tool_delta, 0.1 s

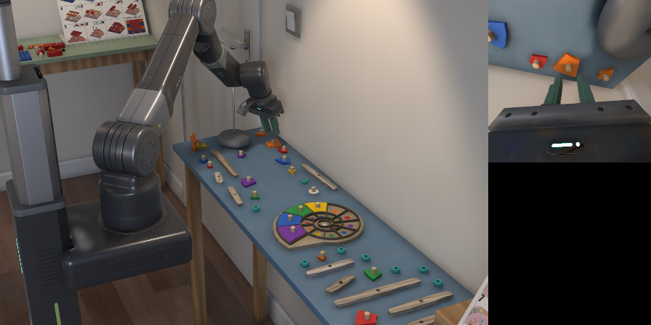R 75 924 2140, 24 93 27, -74 0 67, 26. Base. Camera 981, -1 44 90, 100 2 0

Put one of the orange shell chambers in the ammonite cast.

R501500503 B500500500
